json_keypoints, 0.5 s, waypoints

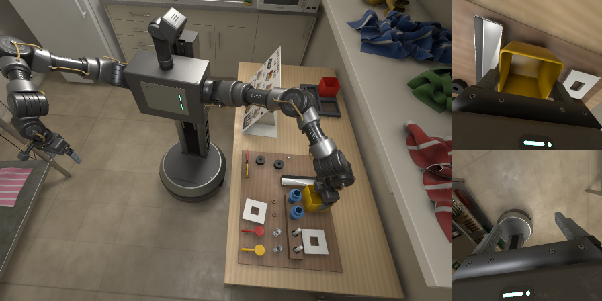R 511 -302 153, 0 0 -100, 0 -100 0, 110. L 402 756 78, 0 0 -100, 97 25 0, 90. Base. Camera 827 438 949, -54 -11 -84, -23 97 2
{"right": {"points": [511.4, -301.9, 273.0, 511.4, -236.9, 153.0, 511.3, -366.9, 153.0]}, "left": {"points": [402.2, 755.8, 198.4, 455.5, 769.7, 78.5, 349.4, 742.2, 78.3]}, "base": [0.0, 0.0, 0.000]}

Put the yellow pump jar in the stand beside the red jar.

{"right": {"points": [512.0, -302.1, 273.0, 511.9, -237.1, 153.1, 511.9, -367.1, 153.0]}, "left": {"points": [392.7, 756.9, 242.0, 441.7, 769.2, 122.1, 344.1, 744.8, 121.9]}}
